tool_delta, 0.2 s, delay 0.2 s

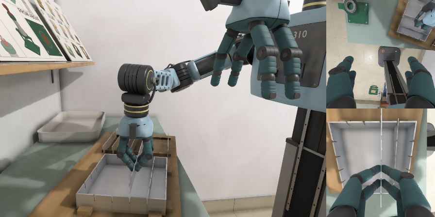R -59 258 476, 0 100 7, 100 0 -3, 0, tips 19 -4 130, 19 6 130, -19 6 131, -19 -5 131. L 133 25 312, 0 100 0, -25 0 97, 112, tips 19 66 131, 19 -66 131, -19 -66 131, -19 66 131. Base. Camera 354, 1 22 97, 100 -5 0

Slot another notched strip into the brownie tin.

R500500505497500499501t500520488i500470479m500469478r500531478 L500500500 B500500500
